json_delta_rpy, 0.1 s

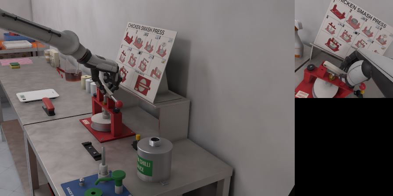R 689 121 201, 19 16 -97, 98 -5 18, 10, tips 21 51 177, 34 81 179, 9 82 178, -15 61 80, -31 60 72. Base. Camera 186 -1100 615, 47 82 -33, 87 -49 2

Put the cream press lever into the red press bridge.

{"arm": {"position": {"x": 0.3, "y": -0.1, "z": -1.5}, "rotation": {"roll": -0.7, "pitch": 1.0, "yaw": 0.0}, "grip": 0.00}}
